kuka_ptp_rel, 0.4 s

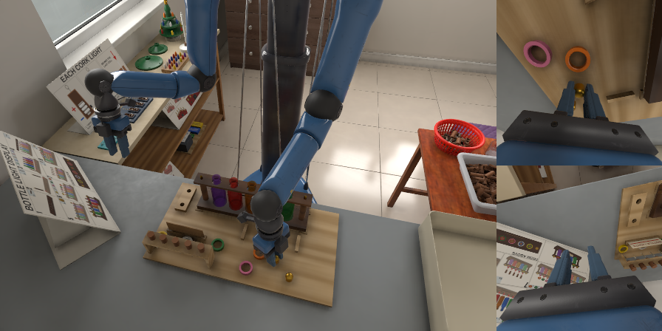R joints 38 1 114 8 -105 -36, 400 -429 197, 21 1 -98, -1 100 0, 33. L joints -17 21 58 -10 -77 80, 549 108 38, 9 15 -99, -87 50 0, 21. Torso joints 774. Base. Camera 936 157 855, -65 -20 -74, -26 96 -3

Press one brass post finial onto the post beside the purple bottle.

R: PTP_REL {A1 0.03, A2 0.03, A3 -0.08, A4 0.02, A5 0.02, A6 -0.03}
L: PTP_REL {A1 -5.36, A2 -3.07, A3 11.20, A4 0.03, A5 -8.93, A6 3.88}
L: GRIP(0.3)
